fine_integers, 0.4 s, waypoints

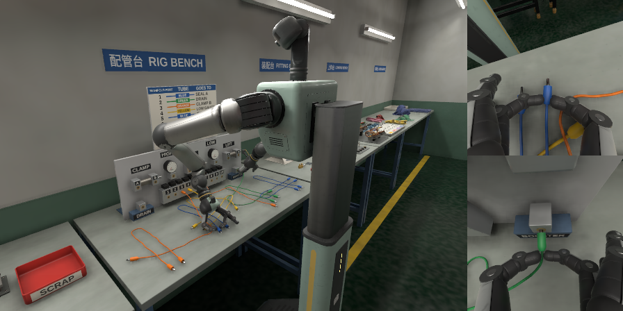R 581 -268 48, 62 4 -78, 5 -100 -1, 3, tips 0 -15 129, 23 96 134, 0 5 131, -23 95 135. L 266 227 6, -67 11 -73, 33 93 -17, 7, tips 0 16 129, 23 -77 145, 0 -9 131, -23 -90 139. Base. Camera -454 862 637, 67 -68 -29, -72 -70 -2
58122,-26814,4753,-29402,-777,-10335,260,0,-1503,12897,2303,9624,13437,0,527,13072,-2303,9517,13517,26554,22744,648,-4862,-23452,455,734,0,1619,12859,2303,-7742,14505,0,-885,13148,-2303,-8996,13866,0,0,0

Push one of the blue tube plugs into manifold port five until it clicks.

60028,-26989,4950,-29381,-669,-10461,0,0,413,11679,2303,8673,14130,0,-1959,10961,-2303,8362,14234,26553,22757,382,-4838,-23413,403,0,0,-153,11738,2303,-7753,14497,0,1738,10982,-2303,-8402,14216,-11,1,-2
